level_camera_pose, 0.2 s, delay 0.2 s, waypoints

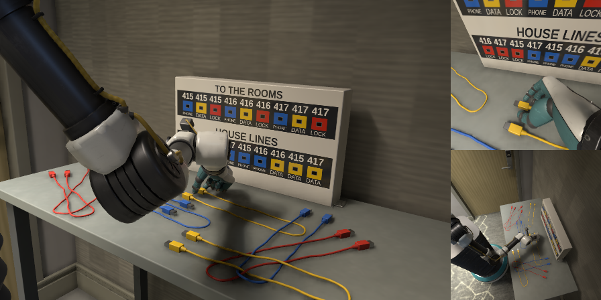R -53 350 915, -45 81 37, 62 0 78, 14, tips 15 26 124, 15 67 125, 6 44 74, -10 40 66, -21 39 60. Base. Camera 1219, 1 26 97, 100 -3 0
R487588479455581537562500578014t500500500i500500500m500500500r500500500l500500500 B500500500

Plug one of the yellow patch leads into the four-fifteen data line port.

R487587479455582536562500579003t500508500i500492500m500500499
